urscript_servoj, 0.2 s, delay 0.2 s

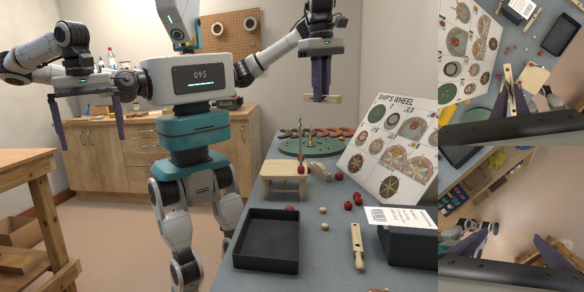R joints 27 106 -6 127 -65 98 -146, 284 -389 246, 0 0 -100, 0 -100 0, 128. L joints 127 40 -111 88 -62 95 39, 480 230 288, 0 0 -100, -9 -100 0, 17. Torso joints 364. Base. Camera 1086 -444 392, -86 45 -25, 48 87 -9
servoj([0.4746, 1.8525, -0.1007, 2.2149, -1.1341, 1.7171, -2.5472]) # right
rq_move(0) # right
servoj([2.2156, 0.6937, -1.9456, 1.5382, -1.0900, 1.6532, 0.6826]) # left
rq_move(222) # left
set_torso([0.364])
set_base([0.000, 0.000, 0.0000])

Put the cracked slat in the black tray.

servoj([0.4807, 1.8527, -0.1080, 2.2147, -1.1347, 1.7169, -2.5494]) # right
servoj([2.2163, 0.6924, -1.9448, 1.5396, -1.0893, 1.6532, 0.6823]) # left
rq_move(255) # left
set_base([0.000, 0.000, -0.0360])
